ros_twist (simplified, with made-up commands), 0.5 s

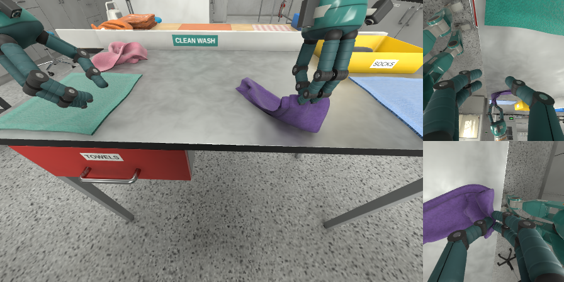R 400 -234 890, -30 2 -96, -95 6 30, 0, tips 0 -9 146, 12 5 147, -12 4 148. L 469 162 902, -12 -57 -82, 98 -21 0, 41, tips 0 29 146, 12 -28 147, -12 -28 147. Base. Head -10 48. Camera 186 -14 1036, 66 -12 -74, -17 -98 0

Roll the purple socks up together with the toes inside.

right_twist: {linear: {x: 0.046, y: -0.020, z: -0.022}, angular: {x: 0.01, y: 0.38, z: 0.21}}
right_gripper: {position: 0.000}
right_thumb: {thumb_x: 0.000, thumb_y: 0.000, thumb_z: 0.000}
right_index: {index_x: 0.000, index_y: 0.000, index_z: 0.000}
right_middle: {middle_x: 0.000, middle_y: 0.000, middle_z: 0.000}
left_twist: {linear: {x: 0.000, y: 0.000, z: 0.000}, angular: {x: 0.00, y: 0.00, z: 0.00}}
left_gripper: {position: 0.041}
left_thumb: {thumb_x: 0.000, thumb_y: 0.000, thumb_z: 0.000}
left_index: {index_x: 0.000, index_y: 0.000, index_z: 0.000}
left_middle: {middle_x: 0.000, middle_y: 0.000, middle_z: 0.000}
cmd_vel: {linear: {x: 0.000, y: 0.000}, angular: {z: 0.000}}
head: {pan: 0.00, tilt: 0.00}
